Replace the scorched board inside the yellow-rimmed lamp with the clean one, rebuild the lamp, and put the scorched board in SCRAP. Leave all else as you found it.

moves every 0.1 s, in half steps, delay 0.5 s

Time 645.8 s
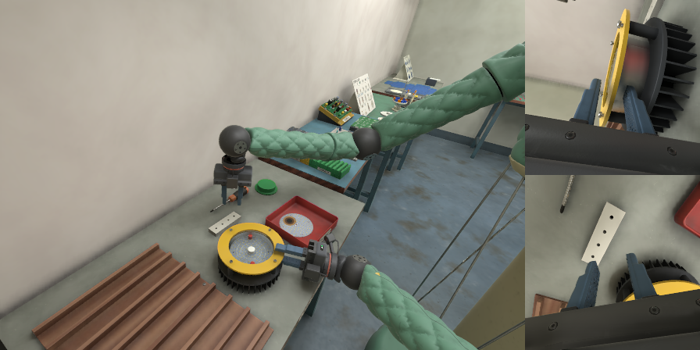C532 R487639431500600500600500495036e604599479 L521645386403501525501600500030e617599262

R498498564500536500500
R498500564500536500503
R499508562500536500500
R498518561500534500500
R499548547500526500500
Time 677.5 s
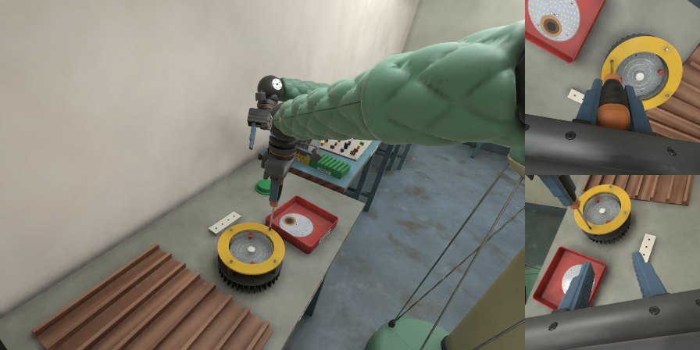C532 R506601451491570430401500514050e628574541 L518612405500600500448500415027e561503298

L504496499500394500500e497502518
L503494500500392500500
L504496499500392500500e497506515
L503498497500392500500
L503496497498392501500e497506515
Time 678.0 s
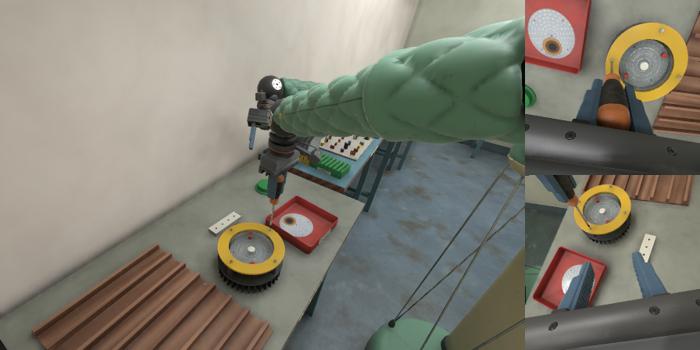C532 R506601451491570430401500514050e628574541 L518610405500600500453500412027e561501297

L503496497498392501500e497502518
L503496500500390500500
L503496500500392500500e497506518
L500496500500390500500
L500496500500390500500e496500521
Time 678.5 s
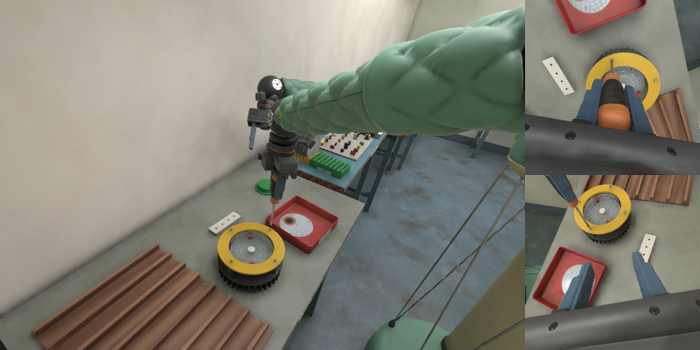C532 R506601451491570430401500514050e628574541 L518610405500600500547500412027e561499298

L502498499500390500500
L502496499500390500500e497502518
L502496499500390500500
L502494499500390500500e496500521
L500496497500392500500
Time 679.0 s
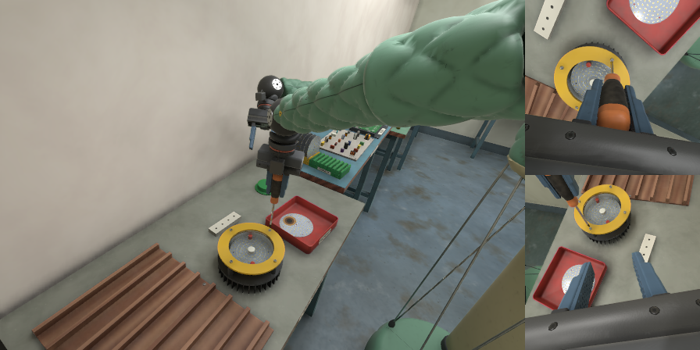C532 R506601451491570430401500514050e628574541 L518610405501600500600499491027e560497300

L500496497498392501500e496500524
L502498496500390500500
L502496499501392502500e496502521
L502496496501390502500e496498524
L500494497500392500500
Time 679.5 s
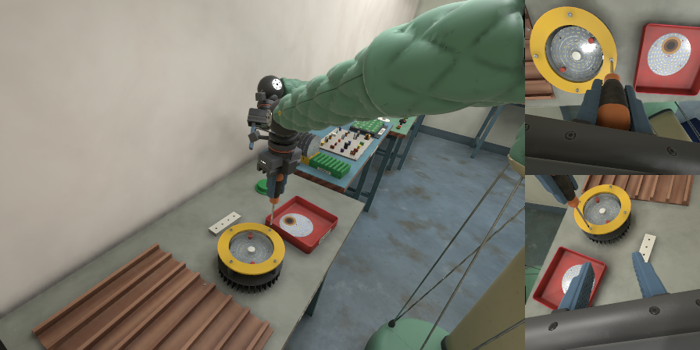C532 R506601451491570430401500514050e628574541 L517610406501600500570499572027e560494302

L502496496500392500500e496502524
L502498496500400500500
L503496497500434500500e496504521
L503496497500474500500
hold
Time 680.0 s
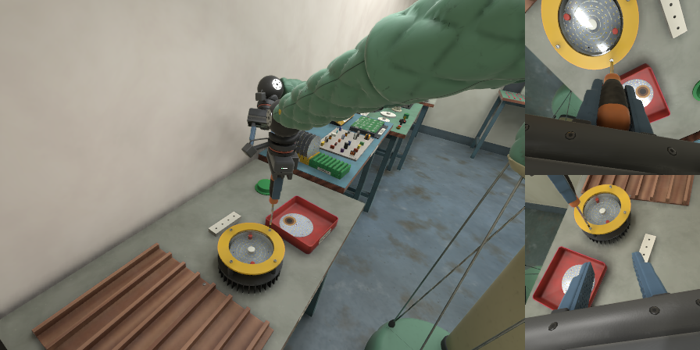C532 R506601451491570430401500513050e628574541 L517610405500600500468500595027e560489304

hold
L502506496500504500500
L502514496500510500500
L503512497500522500500
L502502499500536500500
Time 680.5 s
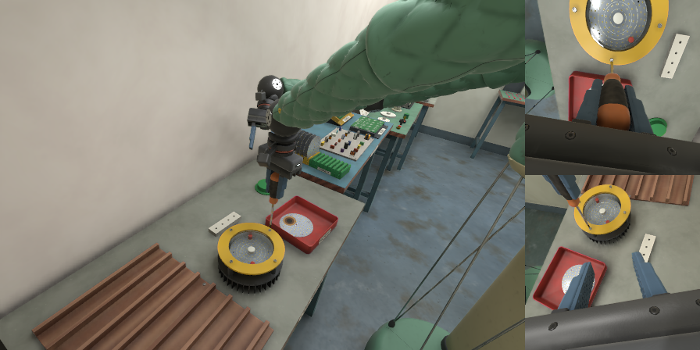C532 R506601451491570430401500514050e628574541 L517610405500600500428500569027e560486306

L503500497500564500500e497526505
L504498499501590502500
L504498499500602500500e495536504
L504498499500604500500
L504498499500606500500e495536504
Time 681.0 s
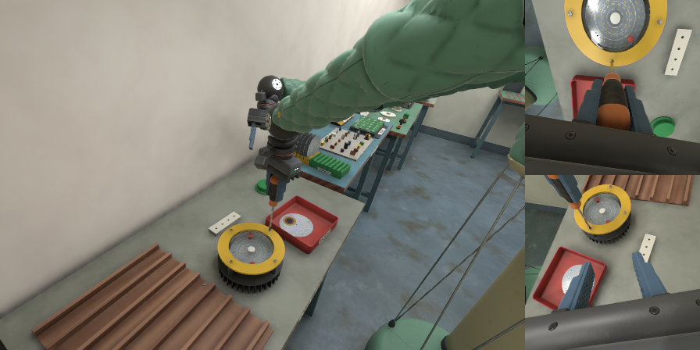C532 R506601451491570430401500514050e628574541 L517612405500600500439500579027e560489306

L504498499500606500500e497530505
L504498499500606500500
L506498498500604500500e497530505
L505498496500608500500
L503498497500608497500e497532505
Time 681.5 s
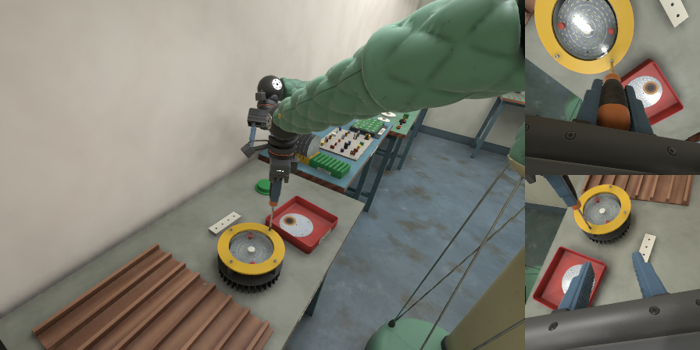C532 R506601451491570430401500514050e628574541 L517612405500600500523500597027e560493303

L503498497500606497500e496530508
L505498496500606500500
L506498498500606500500e498524507
L505498496500606500500
L503498497499606498500e498522510
